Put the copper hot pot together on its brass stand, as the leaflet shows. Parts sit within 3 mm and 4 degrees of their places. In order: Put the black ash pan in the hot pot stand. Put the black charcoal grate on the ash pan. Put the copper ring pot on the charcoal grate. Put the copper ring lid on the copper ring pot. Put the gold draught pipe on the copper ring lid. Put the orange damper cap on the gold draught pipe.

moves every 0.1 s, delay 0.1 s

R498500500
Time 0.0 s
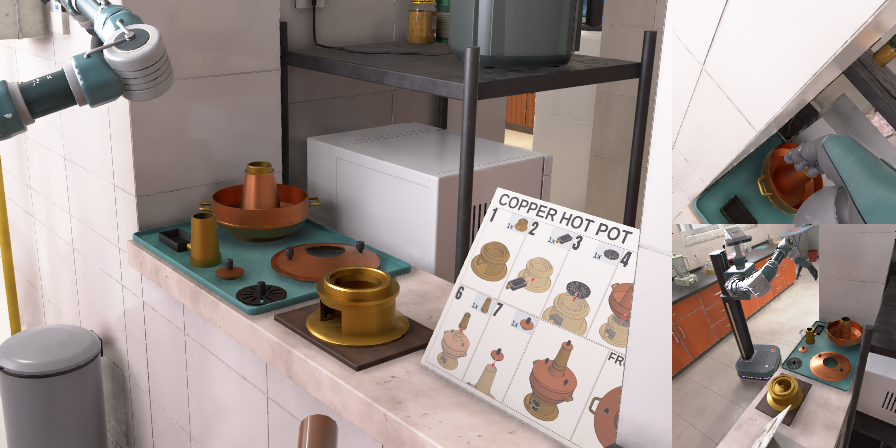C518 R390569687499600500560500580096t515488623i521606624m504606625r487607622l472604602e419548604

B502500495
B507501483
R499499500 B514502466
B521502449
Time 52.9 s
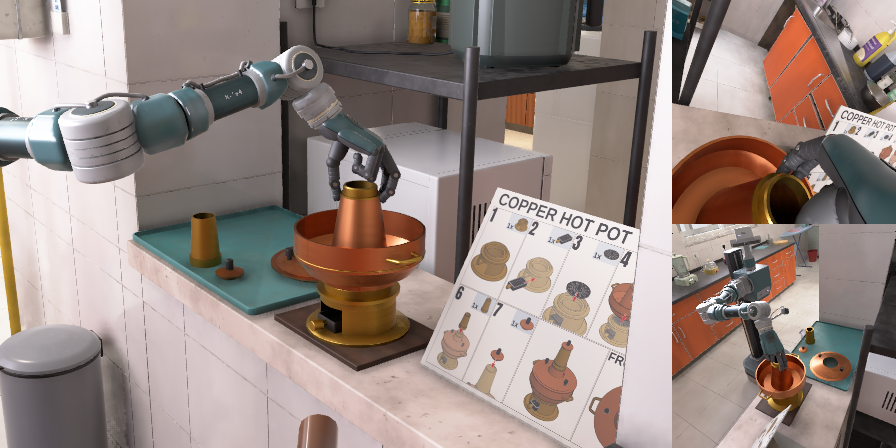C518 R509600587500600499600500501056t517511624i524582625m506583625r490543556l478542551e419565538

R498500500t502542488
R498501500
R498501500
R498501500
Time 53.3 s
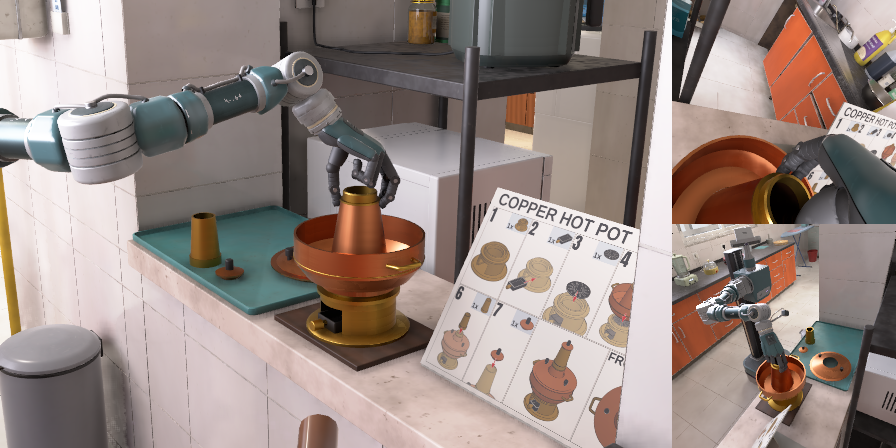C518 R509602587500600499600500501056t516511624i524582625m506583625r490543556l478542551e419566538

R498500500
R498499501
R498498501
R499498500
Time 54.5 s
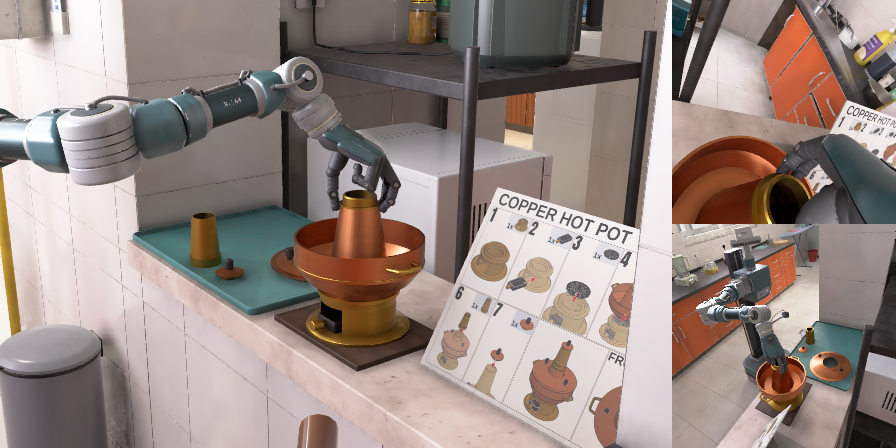C518 R509604587500600499600500501062t516507624i524584625m506585625r490543556l478542551e419566538

R498499500t500499500i500503500m500503500
R498495500t499492499i500508500m500508500r500499504l500499503
R498488500t499490499i500512500m500512500
R498479501t499493500i500509500m500509500r500498507l501498506
R498473501i500503500m500503500l500499503
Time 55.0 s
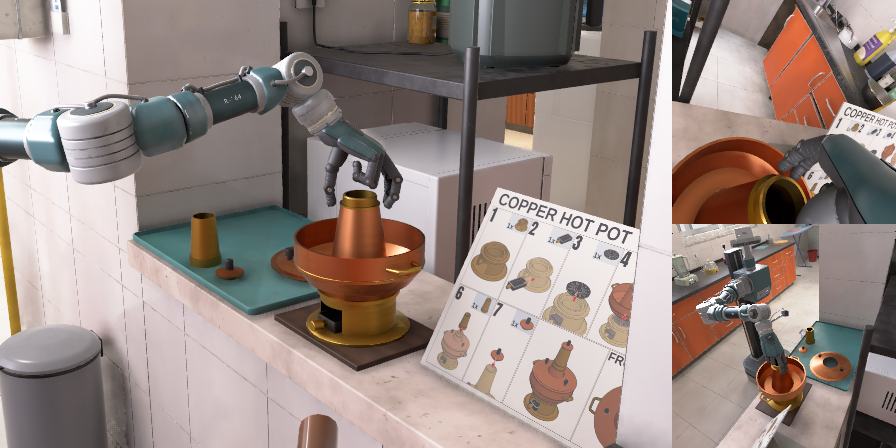C518 R509600587500600499600500501082t516498624i524595625m506595625r490542560l478540554e419565538

R498476501r500500504
R498482500t500501500r500500502l500500502
R499491500r500500502
hold
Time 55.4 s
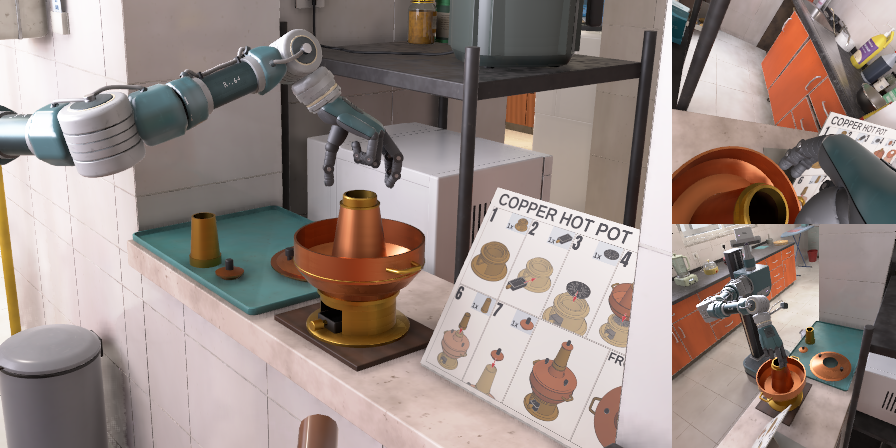C518 R509592587500600499600500501081t515499624i524594625m506595625r490541564l478539557e420563540

Rr500500502l500500502
Rr500499501
hold
R498499500l501500501
hold
hold
R499499500
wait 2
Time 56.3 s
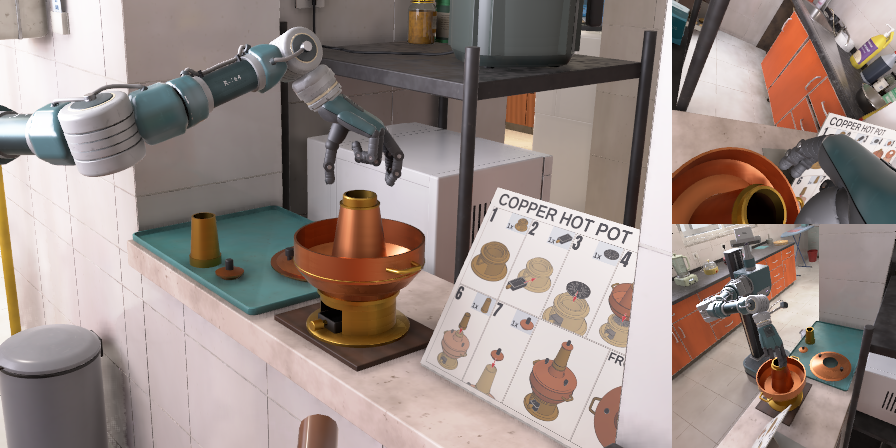C518 R509592587500600499600500501081t515499624i524594625m506595626r490540566l479539560e420563540

hold
Ri499500500m500498500
Rt500498500i498503500m499486498
Rt500494500i495507500m499461481
Rt500490499i493510498m500454463
Rt500491499i494507498m501467456
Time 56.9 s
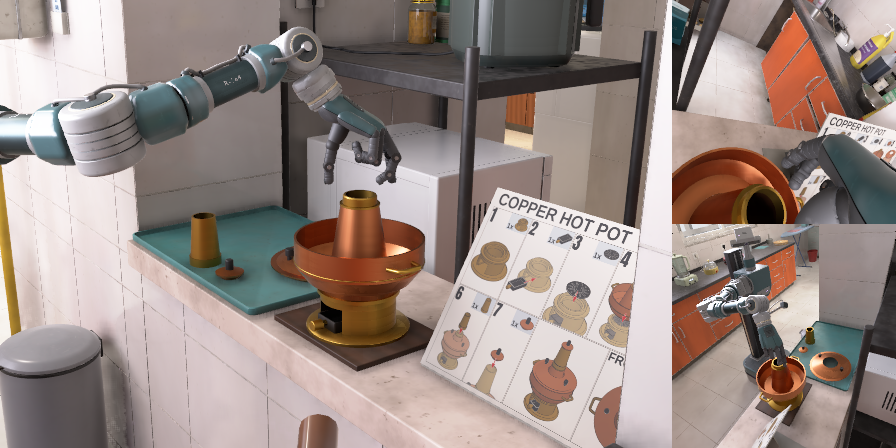C518 R509593587500600499600500501072t515493624i519602625m505558608r490540566l479539560e420563540

Rm501485470
hold
Ri499501500m500498493
hold
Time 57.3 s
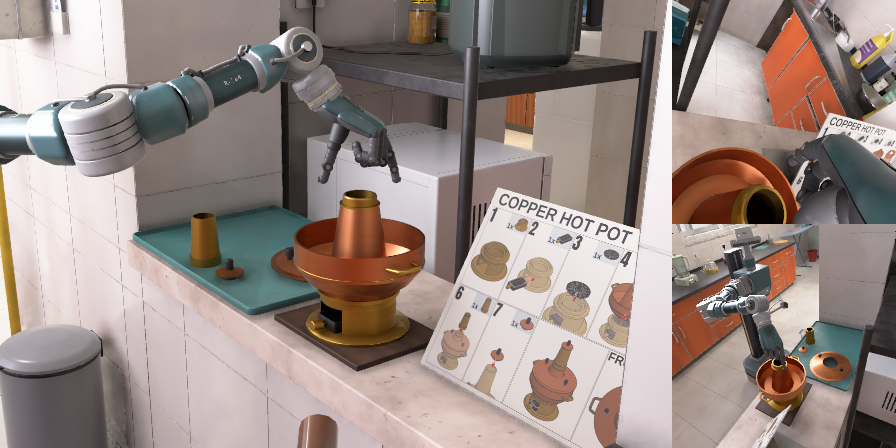C518 R509592587500600499600500501072t515488623i516606624m506543578r490540566l479539560e420563540

hold
hold
R497496502502499499500t500505502i500495502
R494493507504498497500t500511502i500489502
R487496520508497495500t500512501i500489501
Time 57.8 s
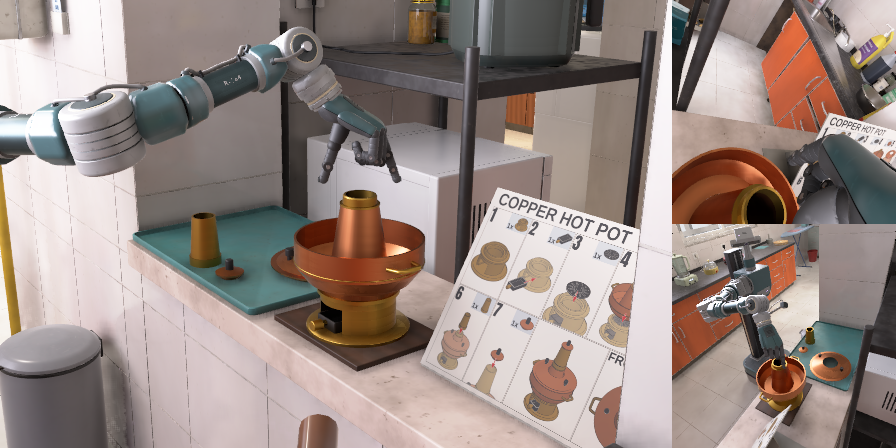C518 R509592588501600500600499502069t515490624i515603625m506543574r490540566l479539560e419563539

R480503533511495494500t500512500i500488499
R475513542513494493500i500489492e492509486
R473520546513494493500i500490490e493510488
R472525548512494494500t500500497i500496492e496510493
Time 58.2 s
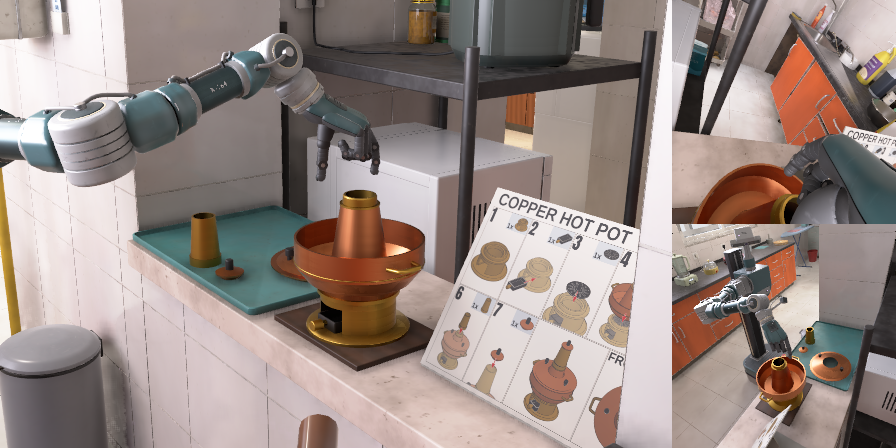C518 R502594602509598515599489508045t515504625i515586621m506543574r490540566l479539560e416567534

R473528548511494495500t500503494i500498494e498512496
R474529546511494495500t500505493e500511499
R474530546511494495500t499504493
R474532545511494495500t499504493
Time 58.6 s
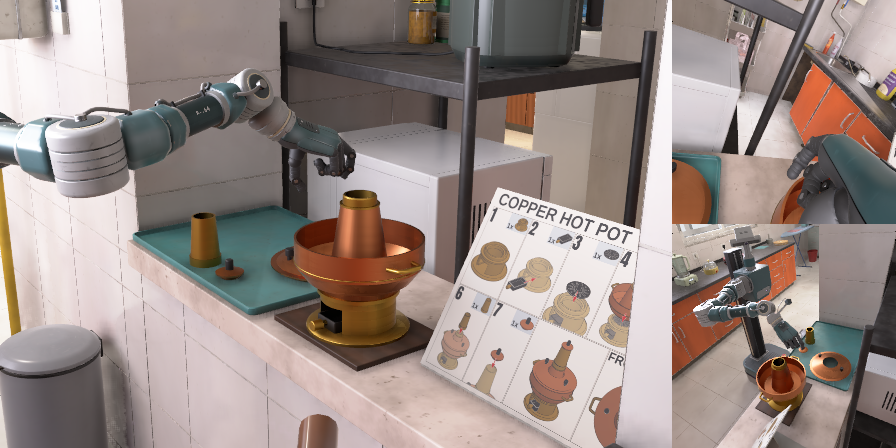C518 R492605621515594531597480513039t516508619i515582613m506543574r490540566l479539560e416571534

R475534545511493495500t500504500i500496499m500500499l500500499
R476535543511493495500t500500499i499500500m500501500l500499500
R476536542511493496500t500501497
R477538540511493496500t500500496i500502501m500500501e507524515
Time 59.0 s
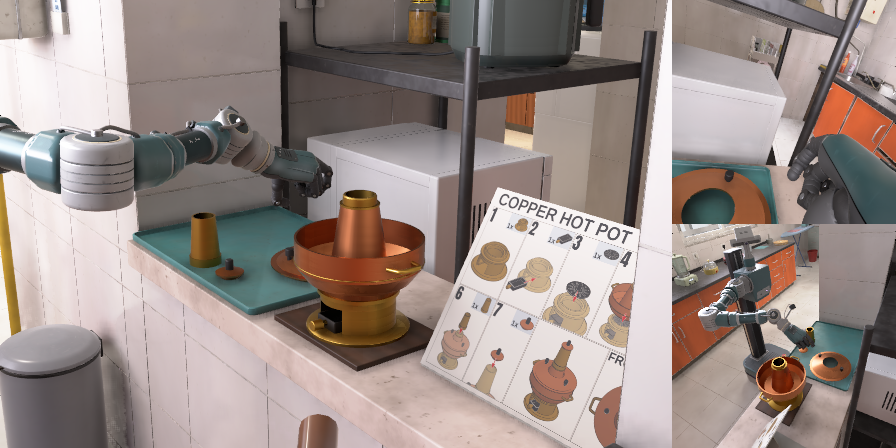C518 R483619639518587546594471518036t515511616i515580613m506544574r490540566l479539559e419579538

R478540539511493496500
R481541534511493496500l500501500
R485540527510494496500
R490532516508495497500
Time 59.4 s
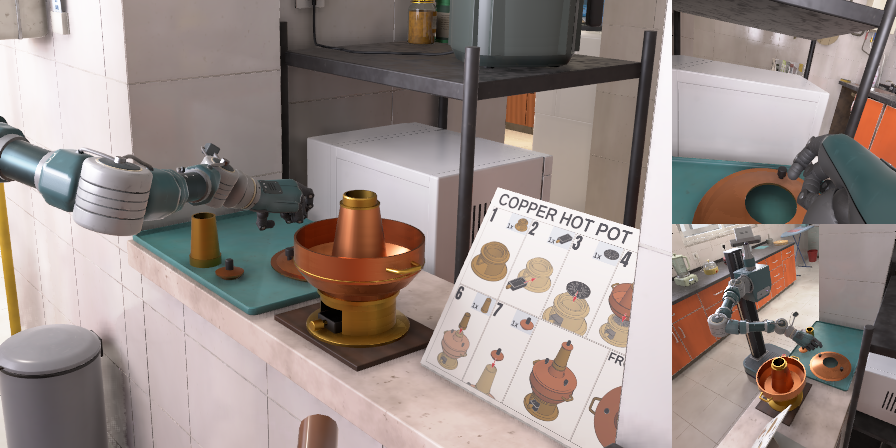C518 R476634655517578560590463522036t515511612i515582614m506543575r490540566l479539560e420592544

R494521508505497498500
R498509502
R499503501
R500499500500500499500
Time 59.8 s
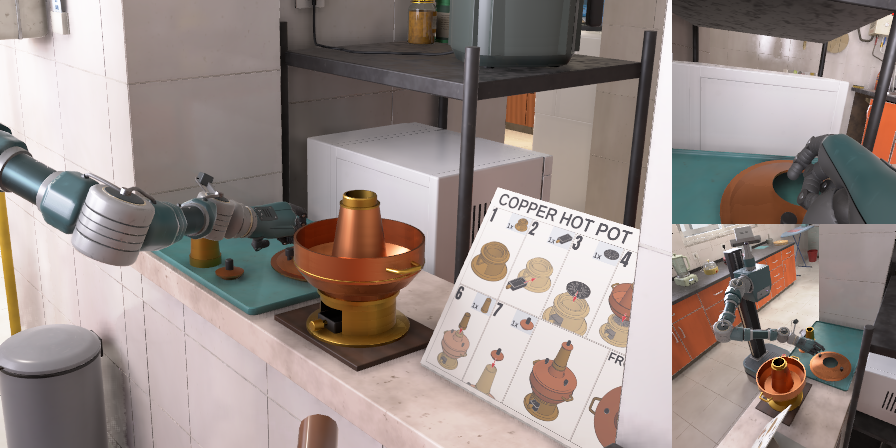C518 R474642658517574565588460523036t515511612i515582614m506543575r490540566l479539560e419598545

hold
hold
hold
R500505500
R501512499501499500500e499504501
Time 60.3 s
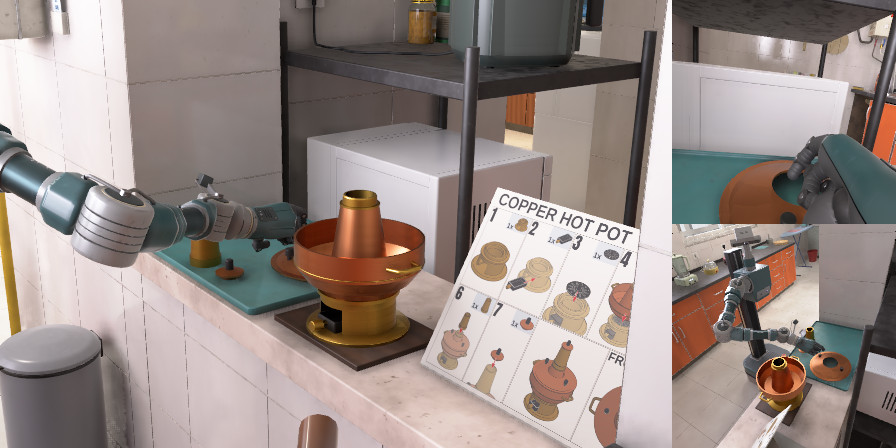C518 R474642658517574565588459524036t515511612i515582614m506543575r490540566l479539560e419599545

R500520499e498509503
R500523499e496513503
R499522500e495515503
R499517499e496513503
